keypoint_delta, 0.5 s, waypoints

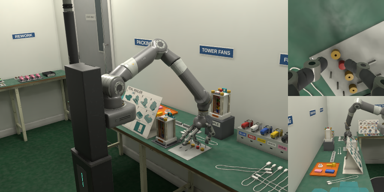R 322 813 1587, 0 100 0, -99 0 -15, 31, tips 0 -28 176, 30 124 157, 0 26 178, -30 125 157. Base. Camera 881, -1 31 95, 100 4 0

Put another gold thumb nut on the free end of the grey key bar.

R499540502505500498496500497t500500500i500500500m500500500r500501500 B500500500
